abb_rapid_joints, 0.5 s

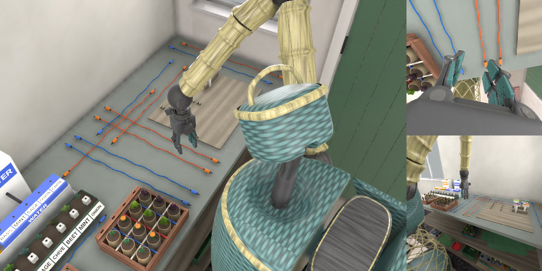R joints 151 26 18 132 -50 -41 -108, 525 -205 963, -7 1 -100, -38 -92 2, 50. Torso joints 614. Base. Camera -104 493 2060, 41 -53 -75, -78 -62 1
MoveAbsJ [150.9,26.2,17.8,132.3,-50.5,-40.7,-108.3], vmax, fine, tool0;
g_MoveTo 49.8;
Set_torso [613.7];
Set_base [0.0,0.0,0.0];

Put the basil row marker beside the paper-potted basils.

MoveAbsJ [152.3,31.0,7.2,123.6,-48.0,-43.6,-105.4], vmax, fine, tool0;
